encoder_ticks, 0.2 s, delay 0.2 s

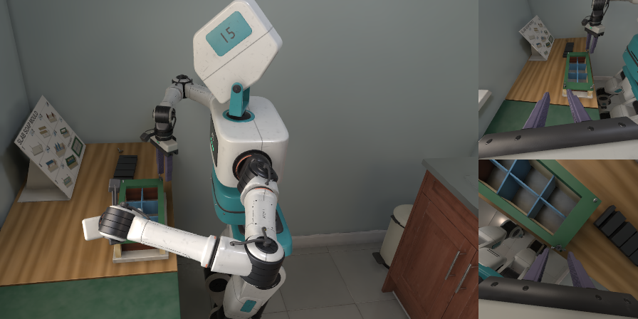R joints 83 60 -85 138 -93 92 48, 305 -209 111, 1 0 -100, 50 -87 0, 48. L joints 110 83 -98 100 -43 73 -60, 444 284 287, 20 -74 -64, -97 -25 0, 44. Torso joints 375. Base. Camera 291 1126 1004, -17 -84 -52, -98 16 7
2995,2725,1080,3618,987,3093,2598,48,3298,2988,928,3188,1557,2881,1366,44,375,0,0,2048

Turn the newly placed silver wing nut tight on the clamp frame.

3012,2704,1071,3566,997,3094,2457,48,3300,2987,929,3187,1557,2884,1369,44,372,0,0,2048
